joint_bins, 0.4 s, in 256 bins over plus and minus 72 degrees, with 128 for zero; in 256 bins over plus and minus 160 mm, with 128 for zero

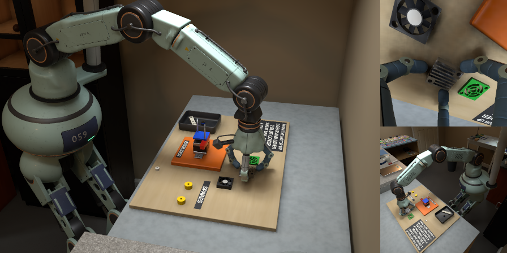R joints -11 58 56 0 57 -103, 621 139 18, -1 3 -100, -41 91 3, 53, tips 0 -34 136, 30 17 136, -30 17 136. Torso joints 251. Base. Camera 1110 -698 717, -56 67 -49, 78 63 -3

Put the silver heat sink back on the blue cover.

128 129 128 128 128 128 52 128 138 126 119 123 125 137 123 125 128 128 128 128
